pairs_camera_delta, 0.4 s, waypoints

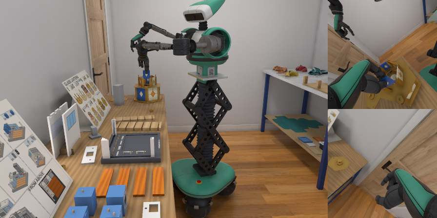R -230 -486 2177, 2 96 29, -99 6 -13, 19, tips 15 24 124, 15 71 125, 6 43 74, -10 40 66, -22 39 59. L -122 -264 1859, 4 93 36, 2 36 -93, 0, tips 15 -40 124, 23 -53 126, 7 -54 125, -10 -38 58, -21 -40 52. Base. Camera 513, -2 -96 -30

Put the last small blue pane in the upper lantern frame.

R: position x=+0 y=+0 z=+0 grip=-1 thumb thumb_x=+0 thumb_y=+0 thumb_z=+0 index index_x=+0 index_y=+0 index_z=+0 middle middle_x=+0 middle_y=+0 middle_z=+0 ring ring_x=+0 ring_y=-1 ring_z=+1 little little_x=+0 little_y=+0 little_z=+0 | L: position x=+0 y=+5 z=+1 thumb thumb_x=+2 thumb_y=-19 thumb_z=-8 index index_x=-2 index_y=+11 index_z=-4 middle middle_x=-1 middle_y=+9 middle_z=-5 ring ring_x=+0 ring_y=+0 ring_z=+0 little little_x=+0 little_y=+0 little_z=+0 | base forward=+0 left=+0 turn_left=+0.0
